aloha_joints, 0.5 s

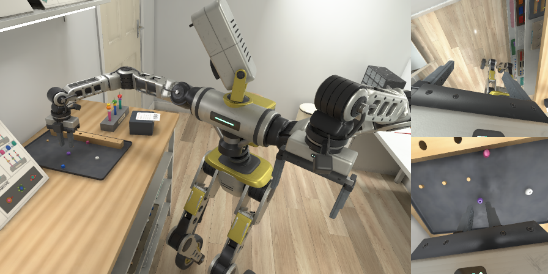R joints 31 88 -36 81 -91 85 -37, 356 -580 59, 0 0 -100, -49 87 0, 28. L joints -15 133 35 86 132 -104 21, 384 348 374, 0 0 -100, 0 -100 0, 110. Torso joints 348. Base. Camera 859 404 742, -72 -46 -52, -58 81 10
[-0.259, 2.322, 0.609, 1.509, 2.298, -1.807, 0.363, 1.00, 0.541, 1.539, -0.623, 1.414, -1.588, 1.486, -0.652, 0.26, 0.348, 0.000, 0.000, 0.000]

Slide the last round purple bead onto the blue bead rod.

[-0.259, 2.323, 0.609, 1.509, 2.298, -1.807, 0.363, 1.00, 0.493, 1.513, -0.660, 1.397, -1.596, 1.399, -0.654, 0.26, 0.348, 0.000, 0.000, 0.000]
